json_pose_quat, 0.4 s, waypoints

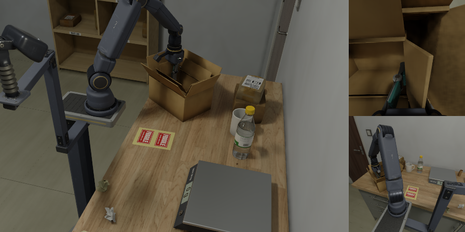R 329 301 99, 0 0 -100, -81 59 0, 2. Camera 614 -1034 856, -16 80 -58, 97 23 5
{"arm": {"position": [0.329, 0.301, 0.099], "rotation": [0.000, 0.453, -0.891, -0.001], "gripper": 0.002}}

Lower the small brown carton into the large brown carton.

{"arm": {"position": [0.329, 0.301, 0.076], "rotation": [0.000, 0.453, -0.891, 0.000], "gripper": 0.000}}
